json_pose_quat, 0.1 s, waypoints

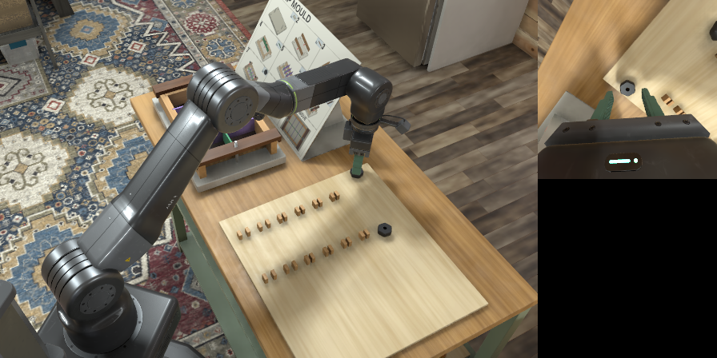R 594 -442 60, 0 0 -100, -100 -4 0, 50. Base. Camera -395 -523 1084, 63 20 -75, 30 -96 -1
{"arm": {"position": [0.594, -0.442, 0.060], "rotation": [0.000, -0.722, 0.692, 0.002], "gripper": 0.050}, "base": [0.000, 0.000, 0.000]}

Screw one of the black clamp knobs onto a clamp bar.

{"arm": {"position": [0.594, -0.441, 0.044]}, "base": [0.000, -0.001, 0.001]}
